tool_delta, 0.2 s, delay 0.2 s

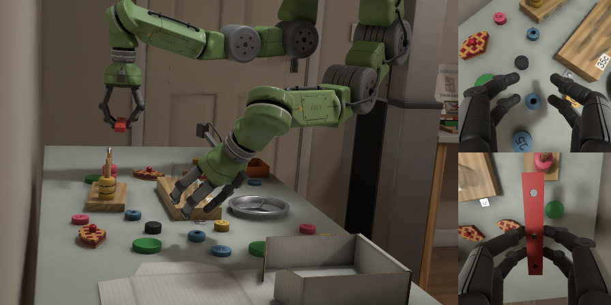R -250 269 1522, 0 100 0, -99 0 -13, 18, tips 18 -17 146, 18 17 146, -18 17 145, -18 -17 146. L -45 347 1136, -49 79 38, 61 0 79, 43, tips 19 29 146, 18 -29 147, -18 -30 147, -18 29 147. Base. Camera 418, 1 21 98, 100 -7 0

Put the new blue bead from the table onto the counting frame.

R500500500500500500485t500518492i500476489m500477489r500523490 L497500502500500500501t500501500i500500500m500500500r500500500 B500500500
